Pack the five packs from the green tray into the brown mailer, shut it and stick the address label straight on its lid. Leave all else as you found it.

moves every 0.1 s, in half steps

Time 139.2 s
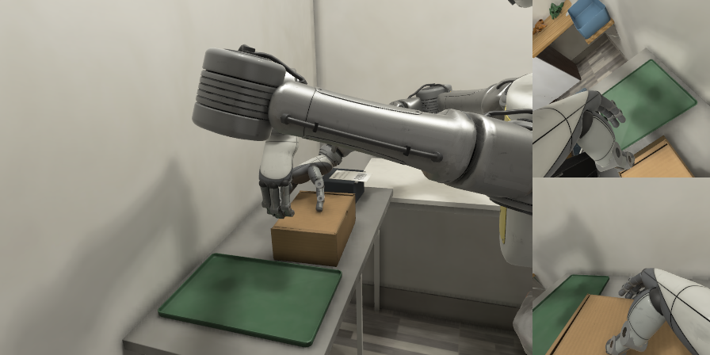C520 R512618512483570431406510534079t511503634i525598636m506599635r488600631e629573576 L501594471517589542531454583054t513485634i525414635m507415635r489414631e501521383

R495482496
R492468495
R492458495
R499450491502500499500
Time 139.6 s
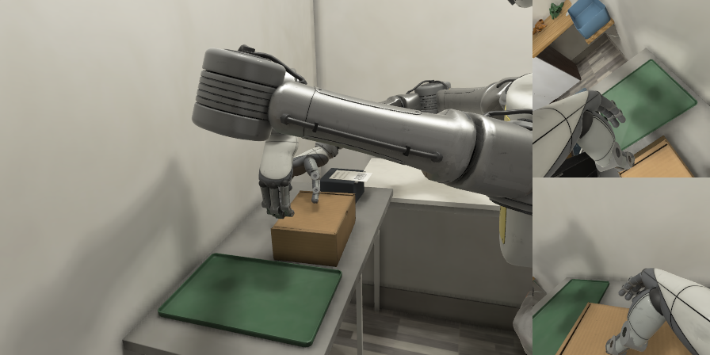C520 R509611513482570431407510534079t511503634i525598636m506599635r488599631e628570576 L501594471517589542531454583054t513485634i525414635m507415635r489414631e501521383

R511450491502504496500
R529456501504518483500
R545464515507536470500
R555474524508550460500
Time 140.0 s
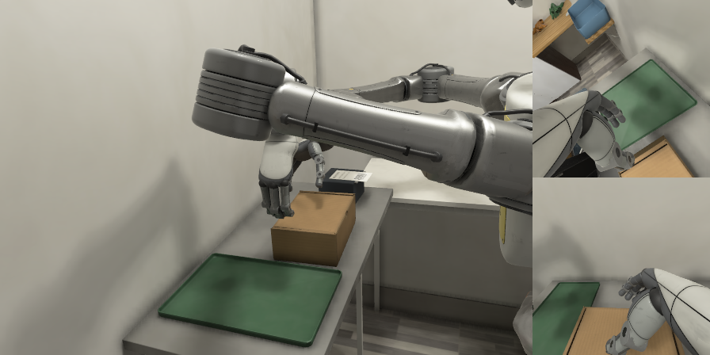C520 R513604517480573435414519548079t511503634i525598636m506599635r488599631e629559577 L501594471517589542531454583054t513485634i525414635m507415635r489414631e501521383

R560482528510556456500
R561490530511556453500
R559490529508556452500
R560492531508556452500
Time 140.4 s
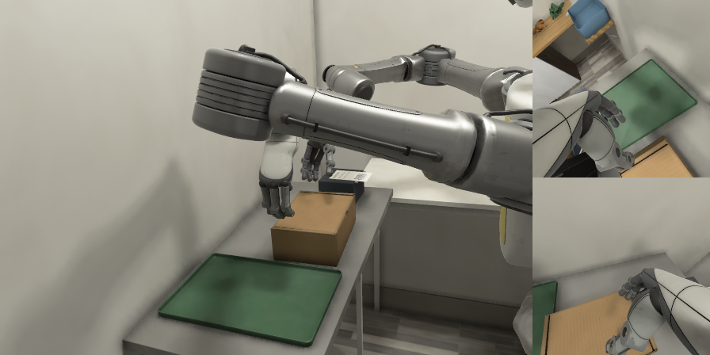C520 R526601527480584449457539582079t511503634i525598636m506599635r488599631e628546576 L501594471517589542531454583054t513485634i525414635m507415635r489414631e501521383

R560492531506558454500
R562496532503560456500
R563498533499562461500
R565502535494564471500
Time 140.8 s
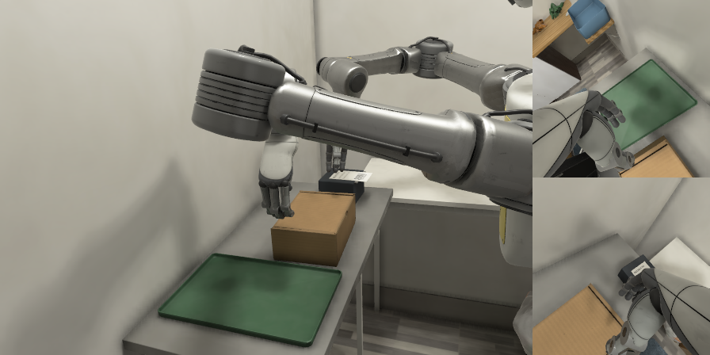C520 R538600537484589458510544589079t511503634i525598636m506599635r488599631e626540575 L500594471517589542531454583054t513485634i525414635m507415635r489414631e501521383

R565506535491566478500
R567510536487570487500
R566512534483570496500e513522506
R563512533483570506500e529524508
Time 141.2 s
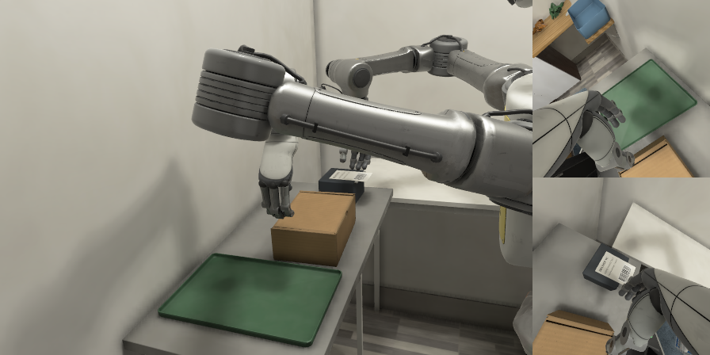C520 R550602547467586461555551566079t511503634i525598636m506599635r488599631e637540577 L501594471517589542531454583054t513485634i525414635m507415635r489414631e501521383

R560512535484568512500
R556518533484568520500
R554520530484568524500
R553518528484566527500
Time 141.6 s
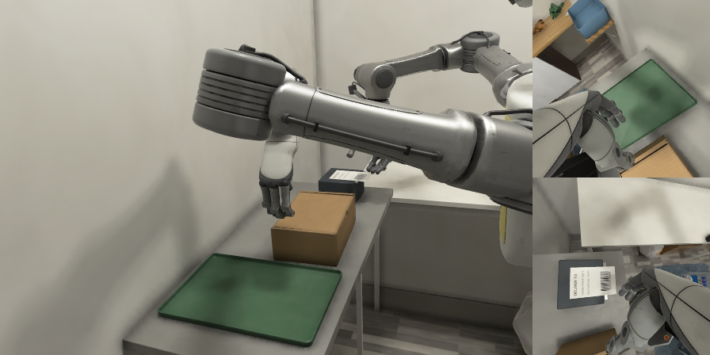C520 R559605554442577473570564532079t511503634i525598636m506599635r488599631e659540576 L501594471518589542531454583054t513485634i525414635m507415635r489414631e501521383

R551516529484566527500
R550520530485566528500
R547526530486566527500
R541544524488556522500
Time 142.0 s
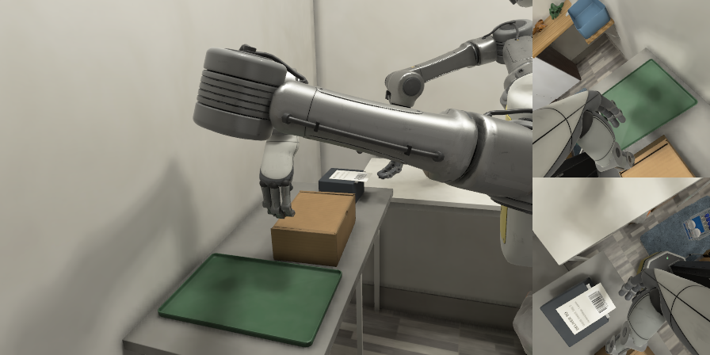C520 R568610562420560503559580486079t511503634i525598636m506599635r488599631e680535570 L501594471518589542531454583054t513485634i525414635m507415635r489414631e501521383

R533562519489542516500
R520564513495524510500
R509552506
R504530500500502500500
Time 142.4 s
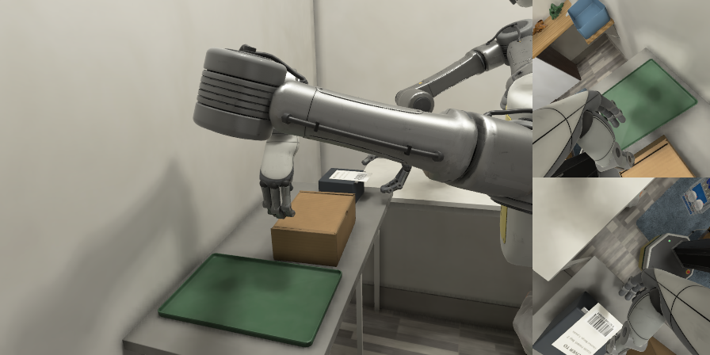C520 R571621564418555513551582475079t511504634i525598636m506599635r488599631e684536569 L501595471518589542531454583054t513485634i525414635m507415635r489414631e501521383

hold
R504502500
hold
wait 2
R504500502
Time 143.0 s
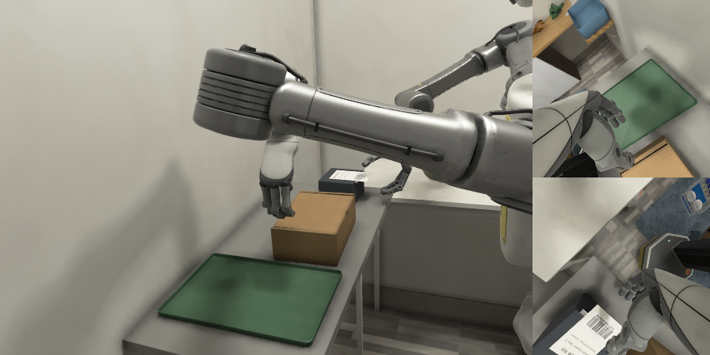C520 R571622564418555513551582474079t511504634i525598636m506599635r488599631e683536570 L501595471518589542531454583054t513485634i525414635m507415635r489414631e501521383

R505500504
hold
hold
R504502502
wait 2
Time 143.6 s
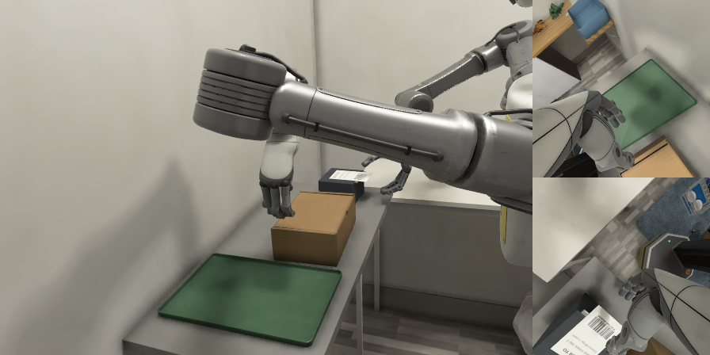C520 R571622565418555513551582474079t511504634i525598636m506599635r488599631e683536569 L501595471518589542531454583054t513485634i525414635m507415635r489414631e501521383

hold
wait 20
R493500507
R482500513
R476500515
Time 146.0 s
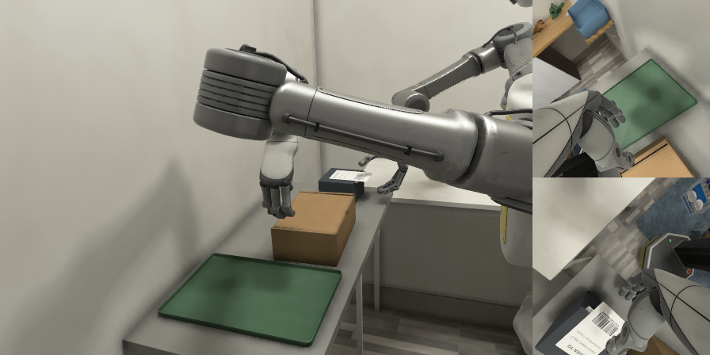C520 R569622567418555513551582474079t511504634i525598636m506599635r488599631e682538570 L501594471518589542531454583054t513485634i525414635m507415635r489414631e501521383

R478500514e419552537
R488500507
hold
hold
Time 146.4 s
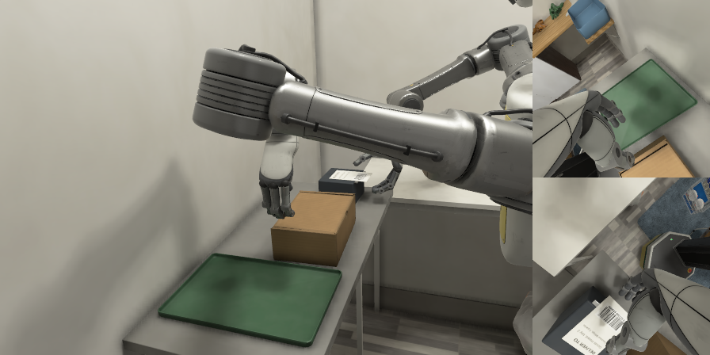C520 R566622568418555513551582474079t511504634i525598636m506599635r488599631e679539572 L501595471518589542531454583054t513485634i525414635m507415635r489414631e501521383

hold
hold
Ri500498500m500497500r500497500
Rt500502500i500496500m500495500r500495500
Ri500496500m500495500r500495500
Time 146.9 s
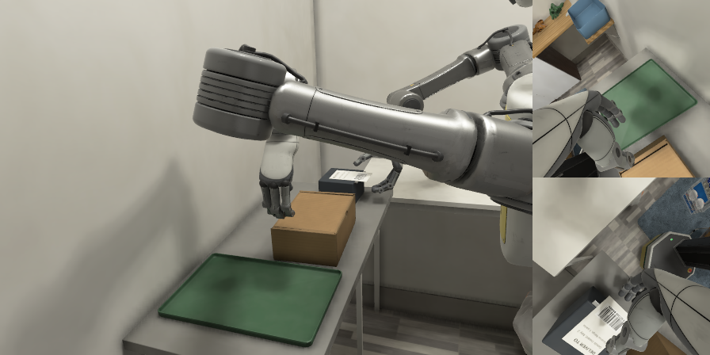C520 R566622568418555513551582474075t511504634i525596636m506595635r489595631e679539572 L501595471518589542531454583054t513485634i525414635m507415635r489414631e501521383

Rt500502500i500496500m500495500r500495500
Rt500503500i500496500m500495500r500495500
Ri500496500m500495500r500495500
Rt500503500i500496500m500495500r500495500
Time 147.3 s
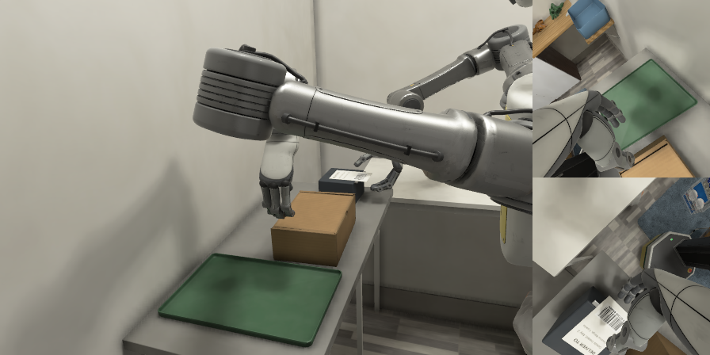C520 R566622568418555513551582474067t511507634i525591636m506589635r489589631e679539572 L501595471518589542531454583054t513485634i525414635m507415635r489414631e501521383

Rt500503500i500495500m500495500r500495500
Ri500495500m500495500r500495500
Rt501503500i500495500m500495500r500495500
Rt501503500i500495500m500495500r500495500
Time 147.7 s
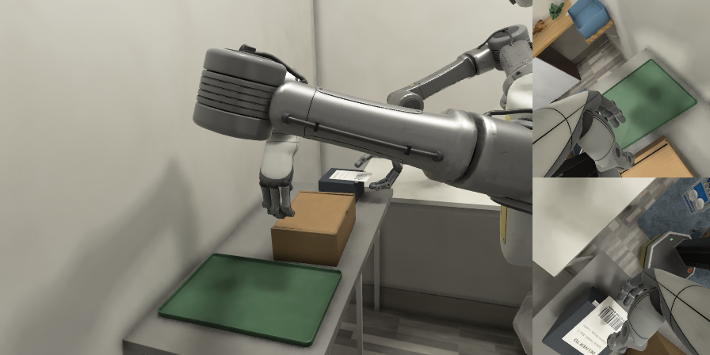C520 R566622568418555513551582474057t512510634i525585636m506583635r489583631e679539572 L501595471518589542531454583054t513485634i525414635m507415635r489414631e501521383

Rt501504500i500495500m500495500r500495500
Rt501504500i500495500m500495500r500495500
Rt501505500i500495500m500495500r500495500
Rt501505500i500494500m500495500r500495500
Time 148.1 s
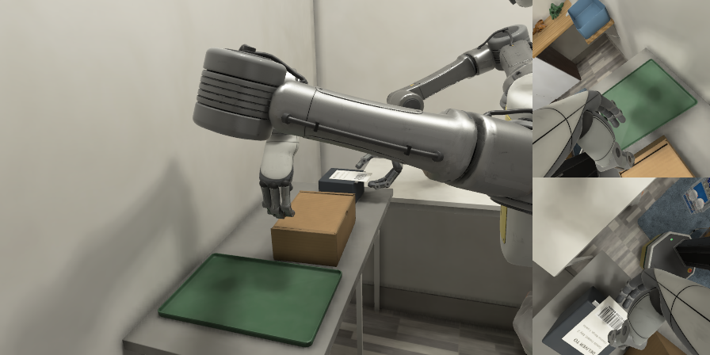C520 R566622568418555513551582474046t513515634i525578636m506577635r489577631e679539572 L501595471518589542531454583054t513485634i525414635m507415635r489414631e501521383

Rt501505500i500495500m500495500r500495500
Rt501505500i500494500m500495500r500495500
Rt501506500i500494500m500495500r500495500
Rt501506500i500494500m500495500r500495500
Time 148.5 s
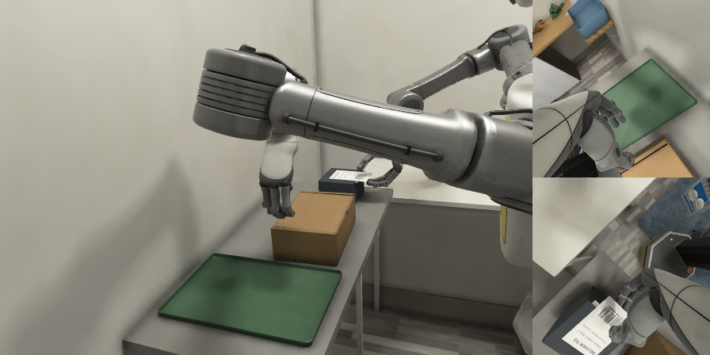C520 R566622568418555513551582474033t514522634i525571636m506570636r489571631e679539572 L501595471518589542531454583054t513485634i525414635m507415635r489414631e501521383

Rt501506500i500494500m500495500r500495500
Rt501506500i500494500m501495500r500495500
Rt501506500i500494500m501495500r500495500
Rt501506500i500494500m500495500r500495500
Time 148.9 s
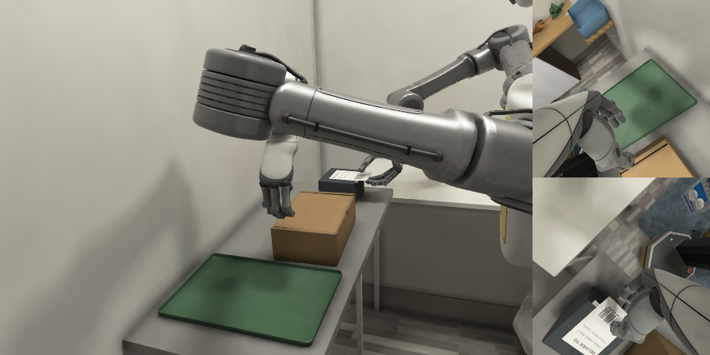C520 R566622568418555513551582474021t515528634i525565636m507565636r489565631e679539572 L501595471518589542531454583054t513485634i525414635m507415635r489414631e501521383

Rt501506500i500494500m500494500r500495500
Rt501506500i500494500m500494500r500495500
Rt501505500i500494500m500494500r500495500
Rt501505500m500495499r500495500
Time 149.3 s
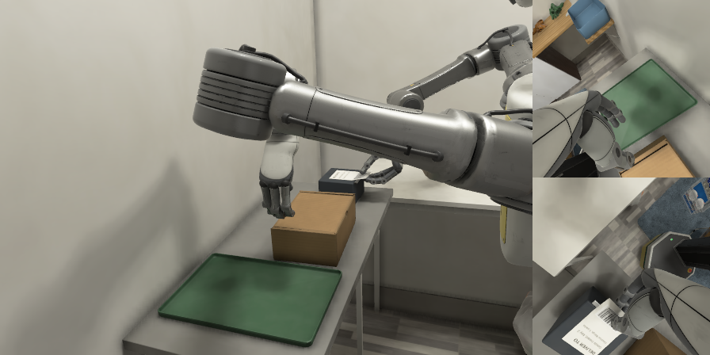C520 R566622568418555513551582474005t516536634i525557636m507557636r489558632e679539572 L501595471518589542531454583054t513485634i525414635m507415635r489414631e501521383

Rt501505500i500497499
Rt501505500
Rt501505500
Rt500506498i500497499r500496500
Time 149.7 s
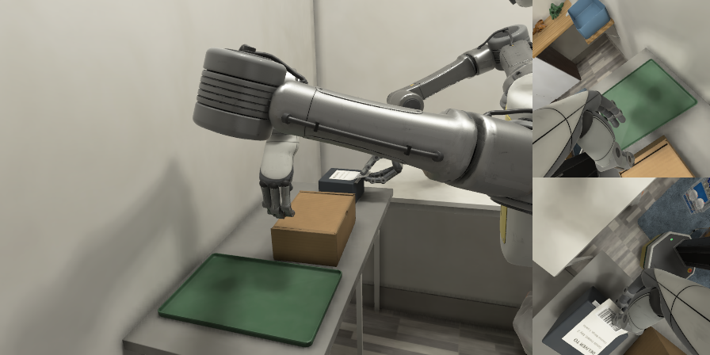C520 R566622568418555513551582474000t517539635i525554635m507556635r489556632e679539572 L501594471518589542531454583054t513485634i525414635m507415635r489414631e501521383

Rt501511496i499493498m499496499
Rt502517493i498490496m499494497r500496500
R503494501t501516494
R503482501t501516494m500495497
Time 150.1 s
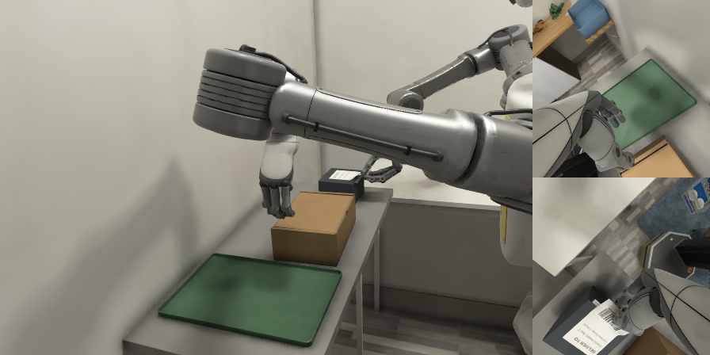C520 R566621568418555513551582474000t517541634i525553635m506554635r489551632e679539572 L501595471518589542531454583054t513485634i525414635m507415635r489414631e501521383

R504470500t501516495i497491497m500495498
R506462499t501516495
R504454500t501515494
R503444501t501515494
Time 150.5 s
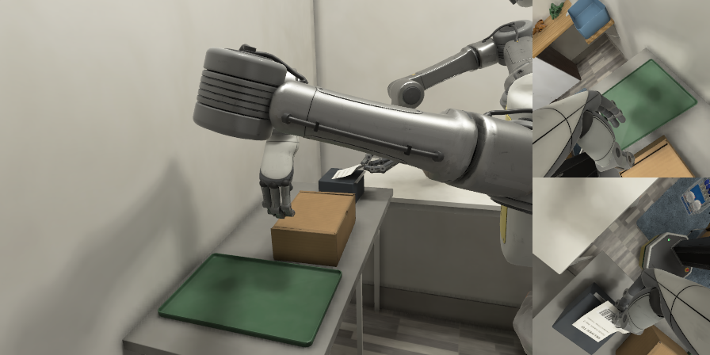C520 R566614568418555514551582474000t517541634i524552635m507554635r489551632e681536570 L501594471518589542531454583054t513485634i525414635m507415635r489414631e501521383

R501432497t501516494
R496422490t501516494
R484428475501498502500t501516494 L510502496
R464450450t501516494
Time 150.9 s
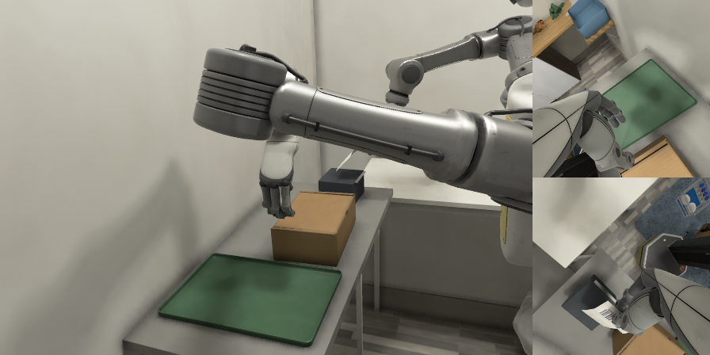C520 R564599565418555513551582475000t517541634i524552635m506554635r489551632e682532569 L501594471518589542531454583054t513485634i525414635m507415635r489414631e501521383

R446476430501496502500t501516494
R437492419t501516494e339554552
R435498416498496501500t501516494
R437498414498494501500t501516494
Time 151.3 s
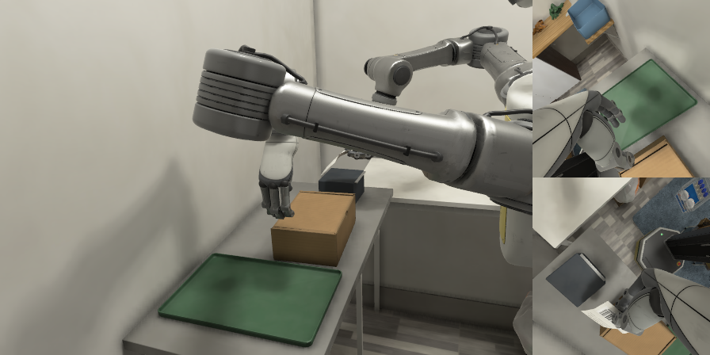C520 R550596547417555511552582476000t517541634i524552635m506554635r489551632e664537575 L501595471518589542531454583054t513485634i525414635m507415635r489414631e501522383

R437498412t500516494
R437498412501496502500t500516495
R436500410500494500500t500516495
R436500410500494500500t500516494
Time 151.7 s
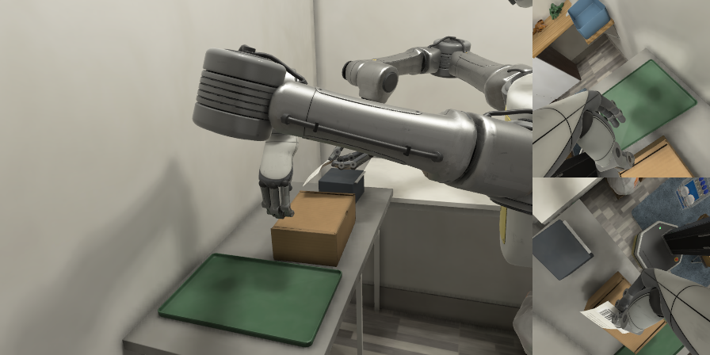C520 R536596529417555508553582479000t517541634i524552635m506554635r489551632e639541577 L501595471517589542531454583054t513485634i525414635m507415635r489414631e501521383

R437500412498496501500t500516494e348532475
R442498416500496500500t500516494
R450498425500496500500t500516494
R464500442t500516494
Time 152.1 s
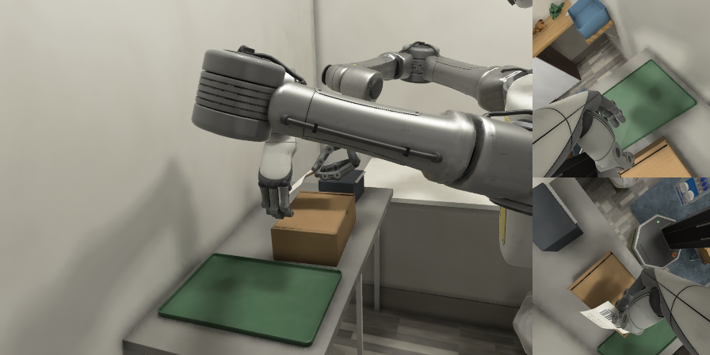C520 R524597514417555506553582480000t517541634i524552635m506554635r489551632e615542572 L500595471517589542531454583054t513485634i525414635m507415635r489414631e501521383

R479498463t500516494
R494498483t500516494
R502498492498498501500t500515494
Rt500515494
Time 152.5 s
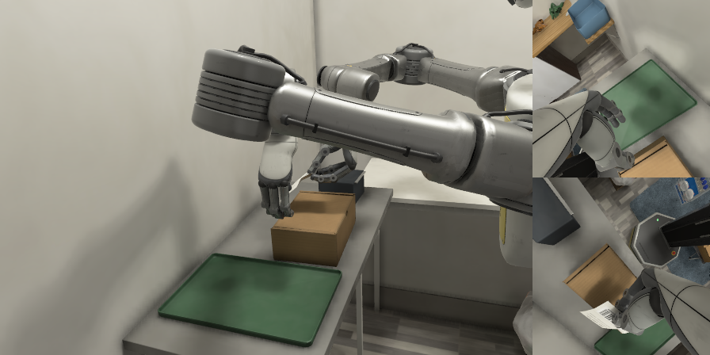C520 R522597511417555505553582480000t517541634i524552635m506554635r489551632e610542570 L500594471517589542531454583054t513485634i525414635m507415635r489414631e501521383

Rt500515494 L515502498
R503504493t499516495 L517504504
R505516490499498498500t499516495 L520510521
R510528489t499516495 L522516538
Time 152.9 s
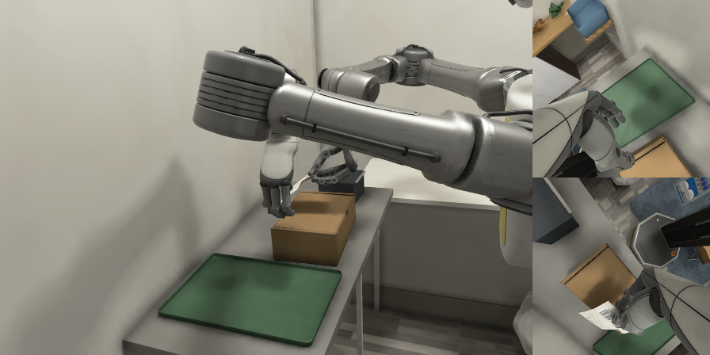C520 R523599510417556504554582480000t517541634i524552635m506554635r489551632e610543570 L501595474518589542531454583054t513485634i525414635m507415635r489414631e501522386

R514532489t499516494 L525520551
R519532488t499516494 L525520555
R520530487t499516494 L526520557500504500500
R522526486t499515494 L528522556
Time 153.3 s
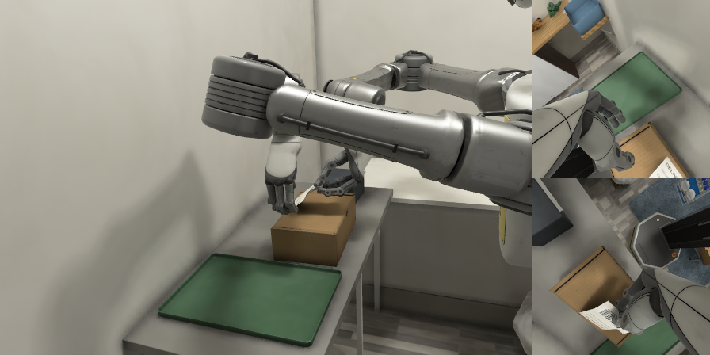C520 R526606509417555504554582480000t517541634i524552635m506554635r489551632e611547571 L504599487518589542531455583054t513485634i525414635m507415635r489414631e501524398

R521524484t499515494 L530522555500504500500
R521524484t499515494 L529522553
R519522486t499516495 L529522553499506498500
R518520487t499516495 L529522550
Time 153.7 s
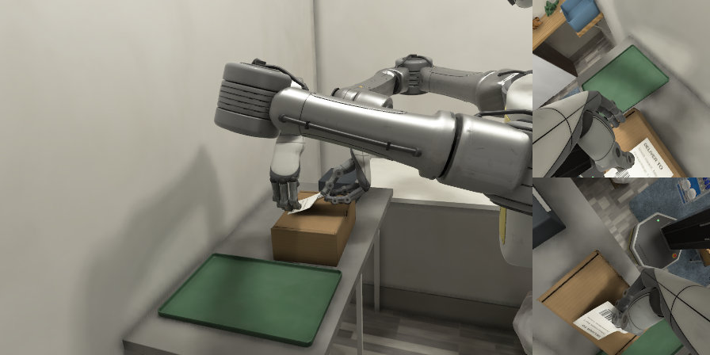C520 R530611508417555504554582480000t517541634i524552635m506554635r489551632e611550572 L506603499519589541532455583054t513485634i525414635m507415635r489414631e504528411

R518520487t499516495 L530520540
R514518489t499516494 L528514525
Rt499515494 L526508507498506501500
Rt498515494
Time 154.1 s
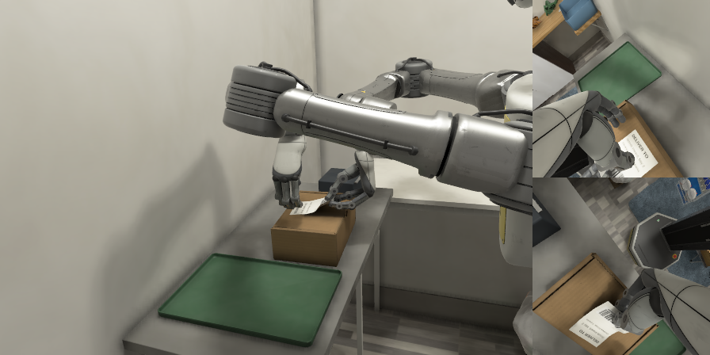C520 R532614507417555504554582480000t517541634i524552635m506554635r489551632e612552572 L507605505518589541532455584054t513485634i525414635m507415635r489414631e506530418

Rt498515494
Rt498515495
Rt498515495 L524506490499506498500
R502500492t498515495
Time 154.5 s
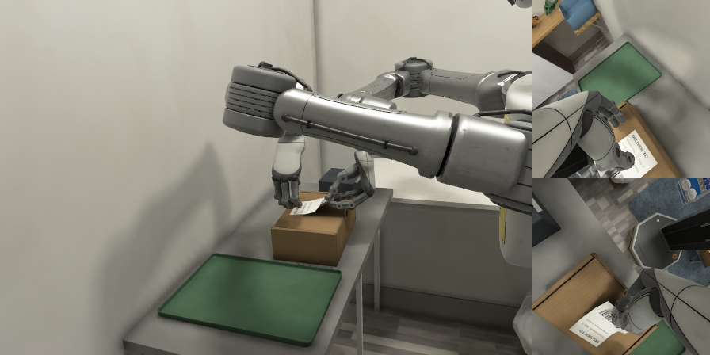C520 R532614507417555504554582480000t517540634i524552635m506554635r489551632e612552572 L507605505518589542531455584054t513485634i525414635m507415635r489414631e506530418

R501500487t498516494 L525506491
R500500486t498516494
Rt498515494
Rt498515495
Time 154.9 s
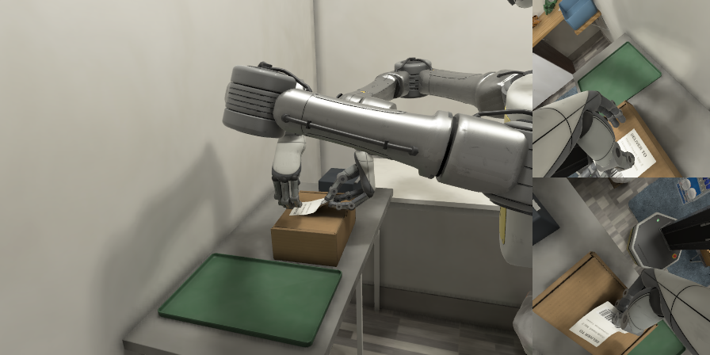C520 R532614507417555504554582480000t517541634i524552635m506554635r489551632e611552572 L507605505518589542531455583054t513485634i525414635m507415635r489414631e506530418

Rt498515495
Rt498515495
R504498491500502500500t498515494 L529508498
R505498492500506500500t498515494 L538514512
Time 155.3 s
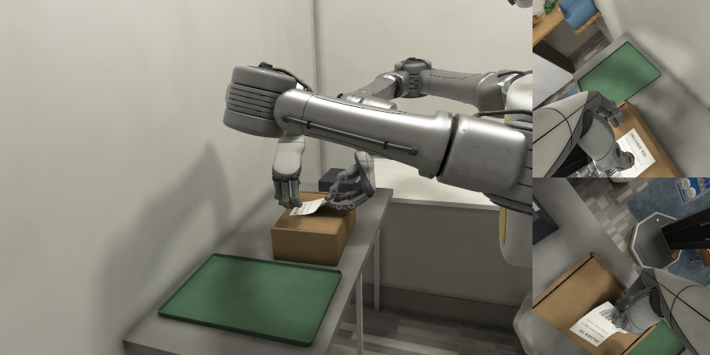C520 R532613507417555505553582479000t517540634i524552635m506554635r489551632e611552572 L507605506518589542531455583054t513485634i525414635m507415635r489414631e506530418

R506500494500508500500t497515494 L546520525
Rt497515495 L551524536497508499500
Rt497515495 L553524540
Rt497515495 L552526538
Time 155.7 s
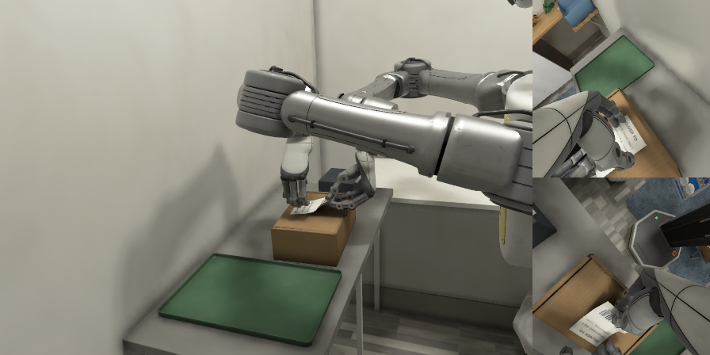C520 R532614507417555507552582477000t517540634i524551635m506554635r489551632e611552571 L512609515518589541532455584054t513485634i525414635m507415635r489414631e510533428

Rt497515494 L549528529
Rt497515494 L543530516499508498500
Rt497515494 L535528504
Rt497515495 L532526494
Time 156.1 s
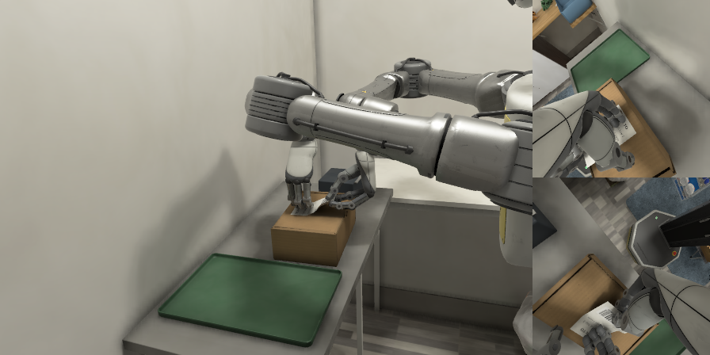C520 R532613507417555507552582477000t517540634i524551635m506553635r489551632e611552571 L514613521518589541531455584054t513485634i525415635m507415635r489414631e513536434

Rt497515495 L533520489
Rt497515495 L535518488
Rt497516495 L533516489
Rt497516495
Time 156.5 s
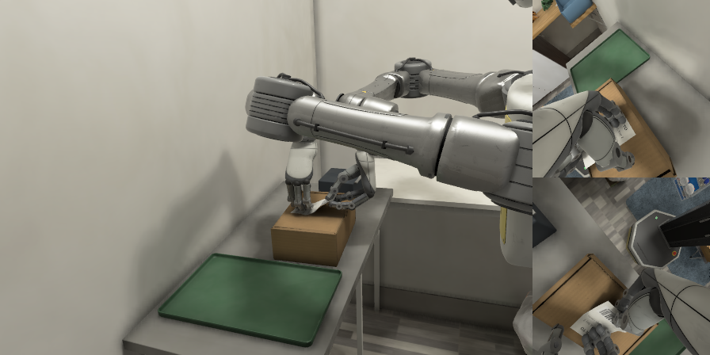C520 R532613507417555507552582477000t517540634i524552635m506553635r489551632e611552571 L514614520517589541532455584053t513485634i525417635m507415635r489415631e513537434

Rt497516495 Lt500499500i500496501r500498501
Rt498509497i499496498m500498499 Li500495501r500497501
Rt500501500i500499500m500499500 Li500494501
Rt500499500i500501500m500501500r500501500
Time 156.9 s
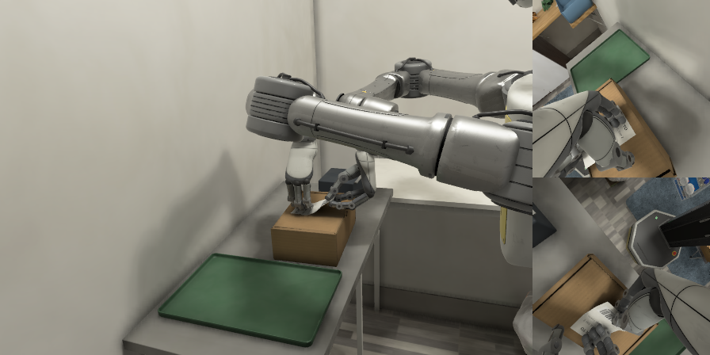C520 R532613507417555507552582477000t517539635i524551635m507553635r489551632e611552572 L514614520517590541532455584052t513484634i525417635m507415635r489415631e513537434

Li500493501r500497500
Rt500500499i500502500m500502499r500502500 Lr500497500
Rt500500499i500503501m500502500r500502500 Li500492501r500497500
Rt500497499i501508501m500505500r500505500 Lr500497500
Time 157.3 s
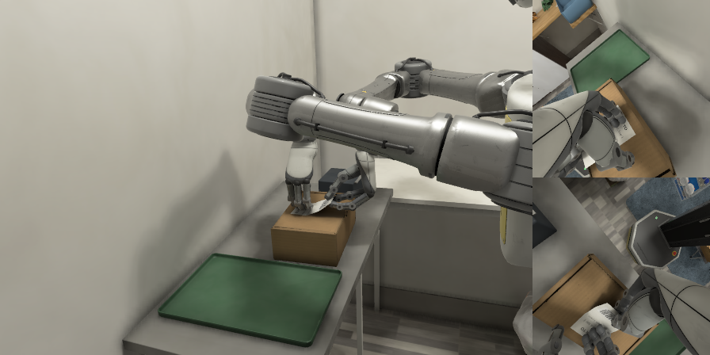C520 R532613507417555507552582477000t516537634i524551635m506555635r489553632e611552572 L514614520517590541532455584052t513484634i525417635m507415635r489414631e513537434

Rt499493499i502517500m500511500r500512500
Rt498490500i502525499m500514501r500517501 Li501491500
Rt498491500i501529496m500513500r500511500 Lr500501500
Rt499496500i499517498m500508500r500509500 Li501490500
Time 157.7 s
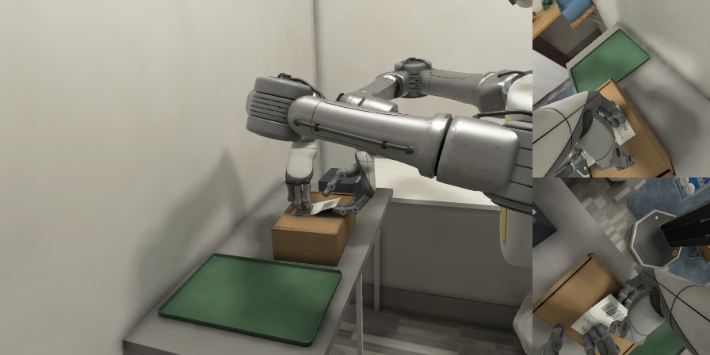C520 R532613507417555507552582477029t515527634i525574633m507570635r489569632e611552571 L514614521517589541532455584052t513484634i524417635m507415635r489412631e513537434

Ri499503501m500506500 Li501490501r500502500
Rt500502500i500500502 Li501489501
Ri500499503m500504501
hold
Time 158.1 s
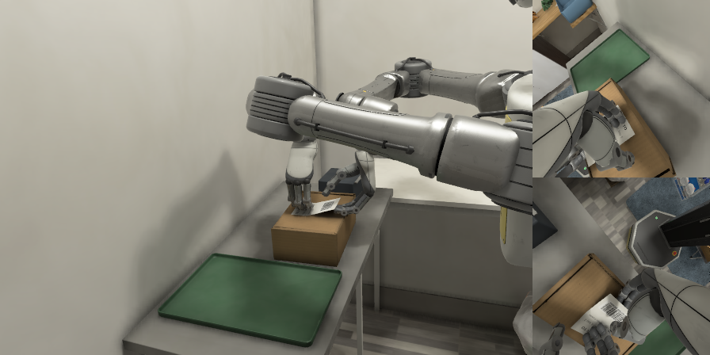C520 R532613507417555507552582477028t515528634i525575635m506570635r489573632e611552571 L514614521517589541532455584053t513484634i524416635m507415635r489414631e513537434

Ri500498501m500505501 Li502488501
Ri500497500m500506501
R506500491
R515494490 Li502488501
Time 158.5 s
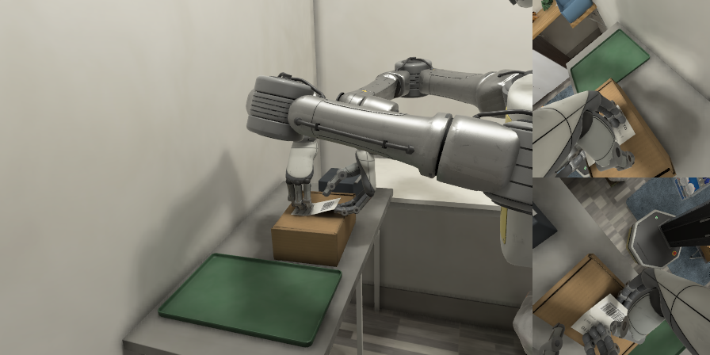C520 R532613507417555507552582477027t515529634i525572636m506572635r489573632e611551572 L514613521517589541532455584053t513484634i525416635m507415635r489414631e513537434

R524488490m500506501 Li502487501
R530484488
R532476494m500499500e509500504
R538468504m500496499 Li501487500
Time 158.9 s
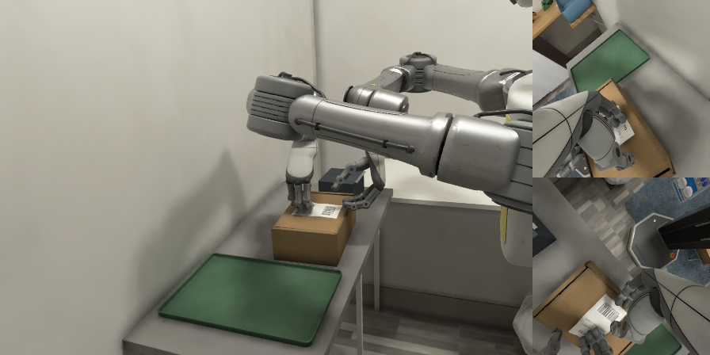C520 R538610507417555507552582478030t515529634i525572636m506576636r489573632e614548573 L515613521517589541532455584053t513484634i526416636m507415635r489414631e513537434

R541462519 Li500486500
R538458538
R529460546m500499500
R521468537
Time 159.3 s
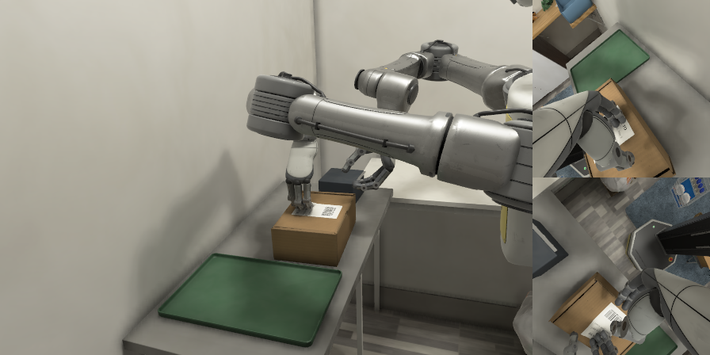C520 R546601515417555507553582477028t515529634i525572636m506573635r489573632e629542576 L514613521517589541532455584053t513484634i525415636m507415635r489414631e513536434

R511480521500502500500
hold
R500498496 Li500485499
hold
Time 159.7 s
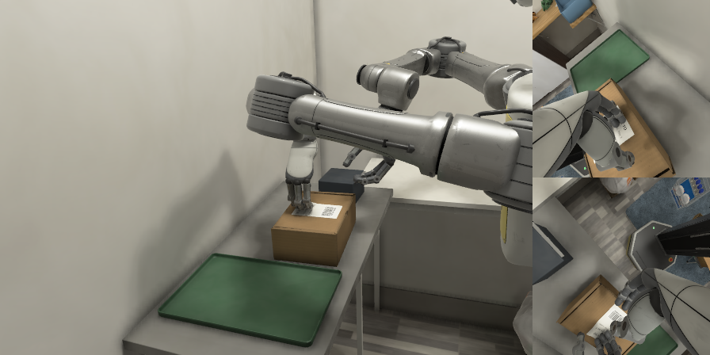C520 R547599519417555508552582477027t515529634i525572636m506572635r489573632e635541577 L514613521517589541532455584053t513484634i525415635m507415635r489414631e513536434

hold
R504494510t499497500i500504499m500504500r500504500 L541504486
R507486531t499493500i500507499m500507500r500507500 L553494486i501485500
R513478555t498491500i500510500m500510500r500510500 L571494486499506498500
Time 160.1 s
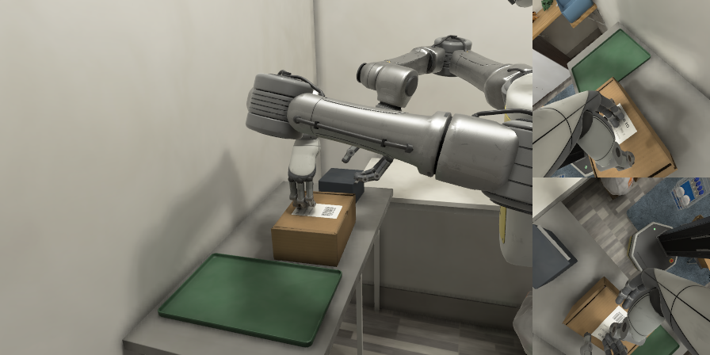C520 R548598524417555507553582477037t514524634i525577635m506577635r489578632e640540577 L517612521517589541532455583059t513484634i525402635m507415635r489414631e513536434

R518472574t498489500i500511500m500511500r500511500 L589498487i500496500
R522470588t498489500i500511500m500511500r500511499 L595502490499504498500i500509500
R522470592t498489500i500511500m500511500r500511499e535506499 L589504491i499513500
R519470590t498489500i500511500m500511500r500511500e516506499 L565510490i499511500
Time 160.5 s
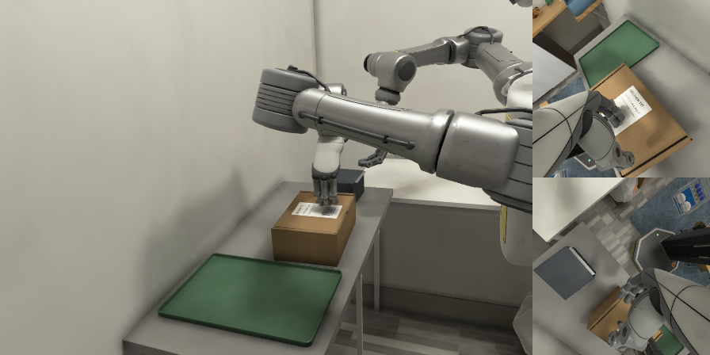C520 R552592543417556507553582477064t512511634i525591635m507591635r489592631e660536576 L532611520517589542531455583055t513484634i525411635m507415635r489414631e516534437

R516472582t498489500i500511500m500511500r500511500 L539516490i500506500
R512478564t498489500i500511500m500511500r500511500 L517518485
R510486543t498489499i500511500m500511500r500511500 L505514478
R506492520t498489499i500509500m500511500r500510500 L494508468
